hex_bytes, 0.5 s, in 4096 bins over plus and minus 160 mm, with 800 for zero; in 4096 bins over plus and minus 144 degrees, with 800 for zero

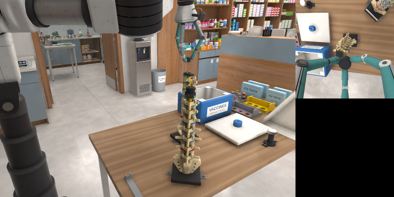R 158 148 833, 10 98 19, -99 10 0, 25, tips 0 -19 199, 18 10 199, -15 9 199. Base. Camera 566, -1 36 93, 100 3 0

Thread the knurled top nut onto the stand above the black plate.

6E17BC90D7FF802807F188008008007E47FB7F37FF8017FD800800800
